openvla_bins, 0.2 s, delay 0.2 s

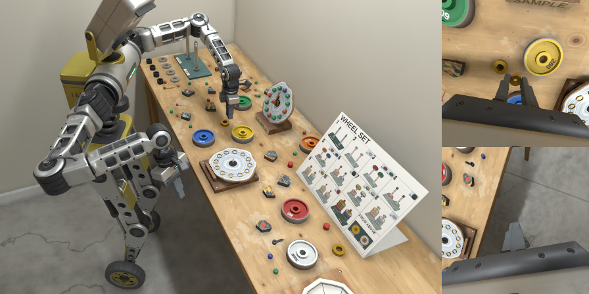R -126 143 1168, 23 83 52, -57 54 -62, 0. L 37 -143 1669, -2 74 67, 27 65 -71, 23. Base. Camera 1088, 2 -75 -66

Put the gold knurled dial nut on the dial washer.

128 128 128 128 128 128 2 130 149 98 128 113 116 0 128 128 128
